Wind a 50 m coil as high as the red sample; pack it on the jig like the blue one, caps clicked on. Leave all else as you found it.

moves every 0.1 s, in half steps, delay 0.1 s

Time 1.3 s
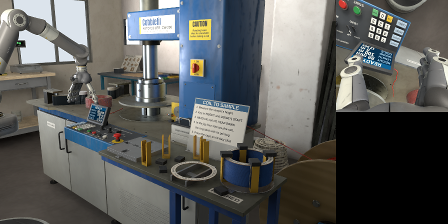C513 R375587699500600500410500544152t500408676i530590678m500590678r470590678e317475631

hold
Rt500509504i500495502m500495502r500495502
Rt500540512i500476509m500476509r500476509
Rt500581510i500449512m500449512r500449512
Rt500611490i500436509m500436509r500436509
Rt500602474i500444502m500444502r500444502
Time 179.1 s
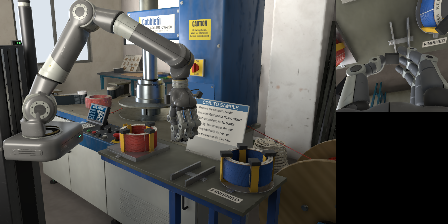C513 R512585522502600498553497415036t500471676i530524677m500530679r470523677e424477547

R436498579500494500500t500506499m500491498r500499500
R436500581502494500500
R436500581502494502500
R438500579500494502500
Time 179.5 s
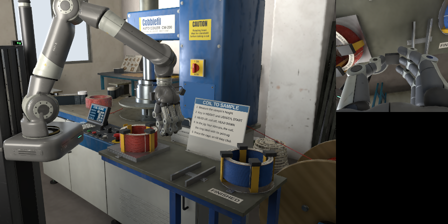C513 R498585540502600498557497418035t500471676i530523677m500530679r470523677e409470547

R436500579500496502500t500505499m500492498
R436500579500496502500t500504499r500501500
R436500581500494502500i500501500
R436500581500494502500t500503499
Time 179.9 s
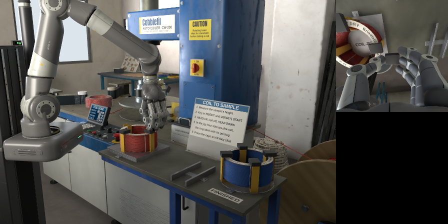C513 R483585558502600498560497420036t500471676i530523677m500530679r470523677e398467545

R436500579500494502500m500493498
R436500579502494502500m500492498
R436500579502494502500t500505499
R438498579500494500500i500499500m500492498
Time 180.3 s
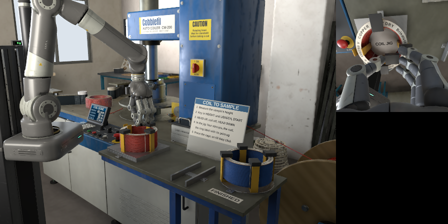C513 R469585576502600498564497423036t500470676i530524677m500529678r470523677e391466542

R441500575500494500500t500506498
R449502566502494502500
R466512544t500506499
R484520520
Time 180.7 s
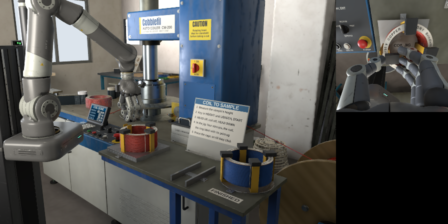C513 R456585592502600498567497426035t500471676i530523677m500529678r470523677e388465542

R495514507
R498504500
Rt500504498i500501500
Rm500493498
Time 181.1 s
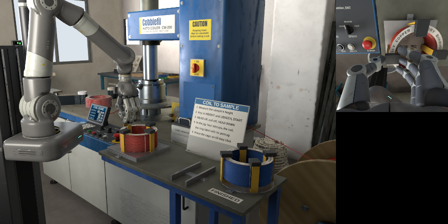C513 R454588595501600498568498426035t500470676i530523677m500529678r470523677e388466544

Rt500503499
Rt500505499m500492498
R500502500t500507499i500499500m500491498r500499500
R498508500498504500500t500508498
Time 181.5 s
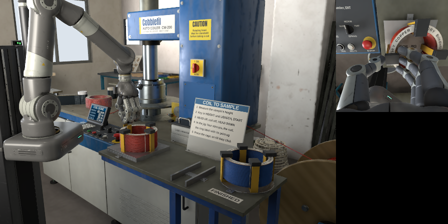C513 R454588595501600499568498426036t500470676i530523677m500529678r470523677e388466543

R498512500t500507498
R500514500t500506498m500492498
R500514500500502502500t500505499
R500512500t500504499i500501500r500501500
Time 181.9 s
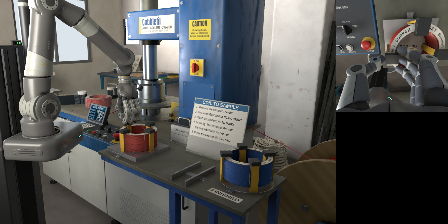C513 R453591595501600498566497425035t500471676i530523677m500530679r470523677e389466545

R500508500500500500500m500492498
Rt500504499
hold
hold
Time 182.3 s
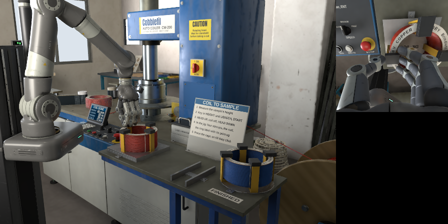C513 R453592595500600498566498425036t500471676i530523677m500530678r470523677e390466546

Rt500502499m500496499
Rt500501500m500499500
Rt500499500i500502500m500502500r500502500
Rt500497500i500503500m500503500r500503500
Rt500496500i500505500m500504500r500505500
Rt500492500i500510501m500507500r500510501
Rt500492500i500511501r500511501
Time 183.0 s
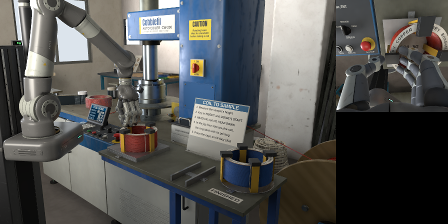C513 R453592595500600498566498425042t500468676i530526677m500533679r470526677e390466546

hold
Ri500505500m500501499r500505500
hold
hold
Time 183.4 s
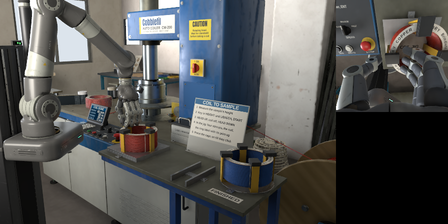C513 R453592595500600498566498425054t500460676i530537678m500538678r470537678e390466546

hold
R500494500
R500482500
R504474496
R511476487
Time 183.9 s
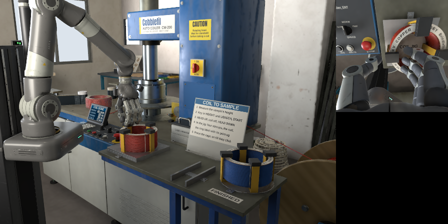C513 R453590595501600498566498425055t500460676i530538678m500538678r470538678e390466545

R520484476
R531492467
R529504469
R518516480
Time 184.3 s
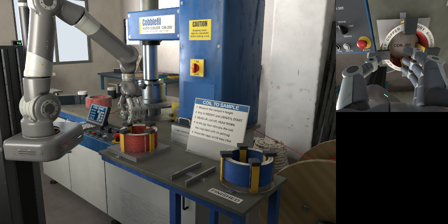C513 R459587589500600498566498425055t500460676i530538678m500538678r470538678e389466543

R507524491
R502528498
R500532498
R500540496
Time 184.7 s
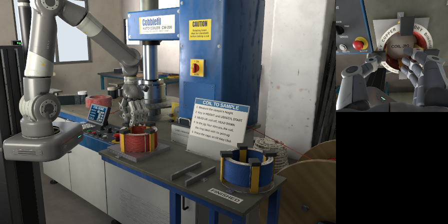C513 R460590588500600499566500425054t500460675i530538678m500538678r470538678e391466545

R500542496
hold
Rt500497503
R502538496t500497504
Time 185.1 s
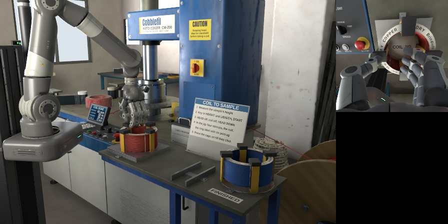C513 R460591588497600503566504425053t500462673i530538678m500538678r470538678e392466545

hold
R502532496t500486504i500509500m500509500r500509500
R500522496t500474503i500518500m500518500r500518500
R500502498t500466501i500524500m500524500r500524500
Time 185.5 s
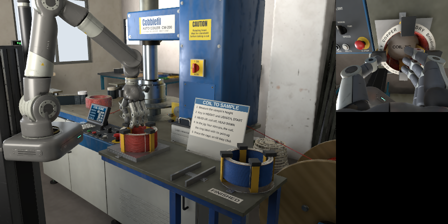C513 R460590588497600503566504425059t500459675i530542678m500542678r470542678e392466545

R496474500t500454498i500525500m500525500r500525500
R495444507t500454493i500525500m500525500r500525500
R493426509t500471497i500527500m500527500r500527500
R484436522t500490501i500515501m500515501r500515501
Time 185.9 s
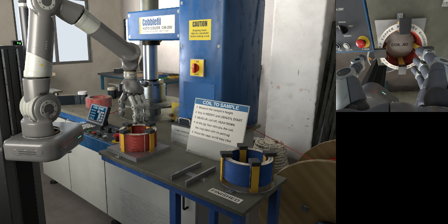C513 R460582588500600499566499425140t500411674i530574679m500574679r470574679e388466542

R473454545t500501503i500507500m500507500r500507500
R460468560t500503502i500504499m500504499r500504499
R453474571
R455476571
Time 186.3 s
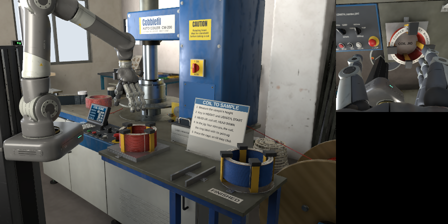C513 R453572599501600498566498425152t500407676i530588678m500588678r470588679e385465539

R458480563
R467486548i500501500m500501500r500501500
R479490530
R490494517
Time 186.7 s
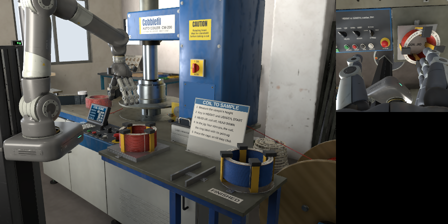C513 R444568611501600497566497425152t500407676i530590678m500590678r470590678e385465541

R497498506
hold
hold
hold
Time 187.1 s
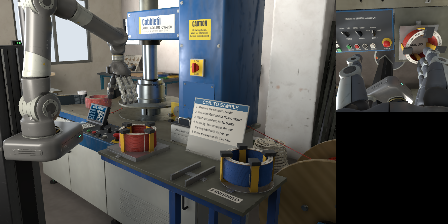C513 R443567613501600497566498425152t500407676i530591678m500591678r470591678e385465542

hold
hold
hold
hold
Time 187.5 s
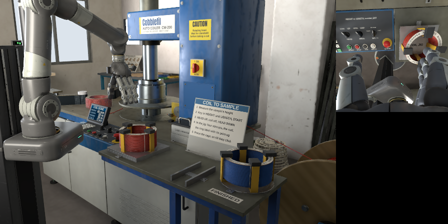C513 R444567613500600498566498425152t500407676i530591678m500591678r470591678e385465542

hold
hold
hold
hold
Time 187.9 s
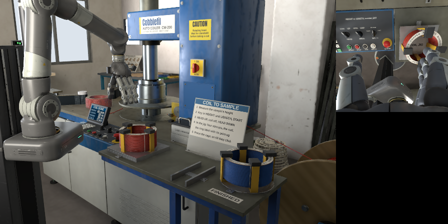C513 R444567613500600498566498425152t500407676i530591678m500591678r470591678e385465542

done
